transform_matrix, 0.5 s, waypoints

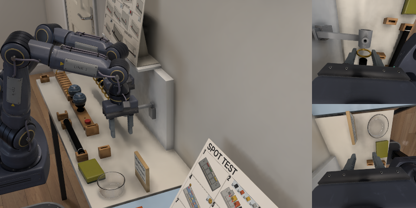R 392 -407 180, -1 0 -100, -100 -1 1, 50. L 462 -174 148, 0 1 -100, -100 -1 0, 46. Base. Camera 32 -1609 954, 33 82 -47, 92 -38 -2
right matrix: 0.011 -1.000 -0.007 0.392 -1.000 -0.011 0.003 -0.407 -0.004 0.007 -1.000 0.180; gripper: 0.050
left matrix: 0.014 -1.000 -0.001 0.462 -1.000 -0.014 0.006 -0.174 -0.006 0.001 -1.000 0.148; gripper: 0.046
base: 0.000 0.000 0.000

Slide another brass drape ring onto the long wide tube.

right matrix: 0.011 -1.000 -0.007 0.392 -1.000 -0.011 0.002 -0.407 -0.002 0.007 -1.000 0.180
left matrix: 0.014 -1.000 -0.001 0.462 -1.000 -0.014 0.005 -0.173 -0.005 0.001 -1.000 0.148; gripper: 0.040
